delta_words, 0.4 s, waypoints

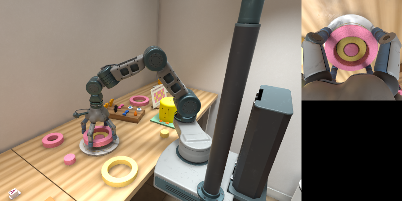R -247 549 790, -3 100 2, 21 -1 98, 147, tips 0 -83 158, 82 0 158, 0 82 158, -83 0 158. Base. Camera 609, 1 41 91, 100 -3 0

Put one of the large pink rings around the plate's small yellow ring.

R down 20 close 15t500502500i497501501m500497500r503501501 B500500501
